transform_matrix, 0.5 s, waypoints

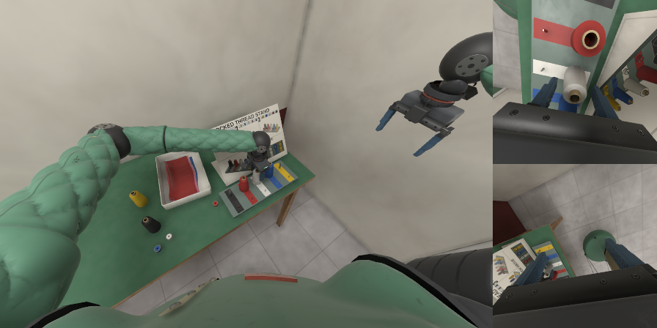R 442 -516 412, 0 0 -100, -95 -30 0, 110. L 612 -135 85, 0 0 -100, 90 43 0, 64. Base. Head -8 50. Camera 137 -17 746, 63 -9 -77, -14 -99 0
right matrix: 0.300 -0.954 0.003 0.442 -0.954 -0.300 0.004 -0.516 -0.003 -0.004 -1.000 0.412; gripper: 0.110
left matrix: -0.427 0.904 -0.001 0.612 0.904 0.427 0.003 -0.135 0.003 0.000 -1.000 0.085; gripper: 0.064
base: 0.000 0.000 0.000
head: -0.141 0.872

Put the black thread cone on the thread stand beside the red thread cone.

right matrix: 0.304 -0.953 0.003 0.443 -0.953 -0.304 0.002 -0.516 -0.001 -0.004 -1.000 0.412
left matrix: -0.423 0.906 -0.004 0.608 0.906 0.423 0.000 -0.126 0.002 -0.003 -1.000 0.144
